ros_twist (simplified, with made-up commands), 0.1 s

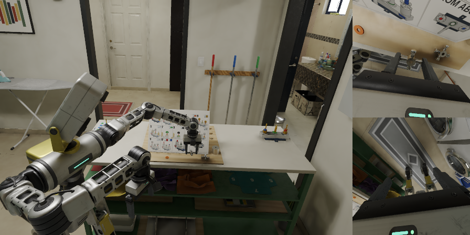R 403 7 264, 0 0 -100, 0 -100 0, 110. L 319 656 74, 0 0 -100, 86 52 1, 55. Base. Camera 791 -488 927, -41 80 -44, 88 47 3

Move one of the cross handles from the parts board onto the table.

right_twist: {linear: {x: 0.000, y: 0.000, z: 0.000}, angular: {x: 0.00, y: 0.00, z: 0.00}}
right_gripper: {position: 0.110}
left_twist: {linear: {x: 0.000, y: 0.000, z: 0.000}, angular: {x: 0.00, y: 0.00, z: 0.00}}
left_gripper: {position: 0.047}
cmd_vel: {linear: {x: 0.109, y: -0.001}, angular: {z: 0.10}}
